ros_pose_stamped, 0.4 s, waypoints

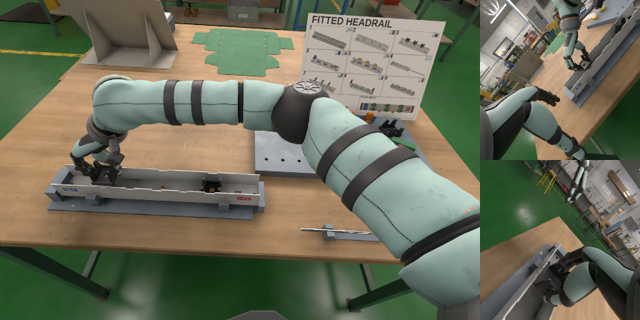R 517 150 61, 1 -1 -100, 33 94 -1, 38, tips 12 11 105, 20 61 105, 5 61 105. L 423 338 132, 0 0 -100, -90 43 0, 81, tips 13 10 103, 18 -89 104, 3 -90 105. Base. Head -18 42. Camera 146 -23 466, 61 -23 -76, -30 -95 5
right_pose: {position: {x: 0.5166, y: 0.1502, z: 0.0614}, orientation: {x: 0.166, y: 0.986, z: -0.004, w: 0.004}}
right_gripper: {position: 0.0376}
right_thumb: {thumb_x: 0.0120, thumb_y: 0.0106, thumb_z: 0.1047}
right_index: {index_x: 0.0197, index_y: 0.0609, index_z: 0.1052}
right_middle: {middle_x: 0.0051, middle_y: 0.0607, middle_z: 0.1055}
left_pose: {position: {x: 0.4235, y: 0.3382, z: 0.1322}, orientation: {x: -0.536, y: 0.845, z: 0.001, w: 0.001}}
left_gripper: {position: 0.0806}
left_thumb: {thumb_x: 0.0127, thumb_y: 0.0104, thumb_z: 0.1033}
left_index: {index_x: 0.0178, index_y: -0.0890, index_z: 0.1043}
left_middle: {middle_x: 0.0035, middle_y: -0.0895, middle_z: 0.1053}
base: {forward: 0.0000, left: 0.0000, turn_left: 0.000}
head: {pan: -0.313, tilt: 0.729}

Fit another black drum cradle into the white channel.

right_pose: {position: {x: 0.5161, y: 0.1499, z: 0.0360}, orientation: {x: 0.167, y: 0.986, z: -0.004, w: 0.004}}
right_gripper: {position: 0.0228}
right_thumb: {thumb_x: 0.0154, thumb_y: 0.0466, thumb_z: 0.0936}
right_index: {index_x: 0.0179, index_y: 0.0433, index_z: 0.1002}
right_middle: {middle_x: 0.0042, middle_y: 0.0419, middle_z: 0.0981}
left_pose: {position: {x: 0.4235, y: 0.3379, z: 0.1323}, orientation: {x: -0.536, y: 0.845, z: 0.001, w: 0.001}}
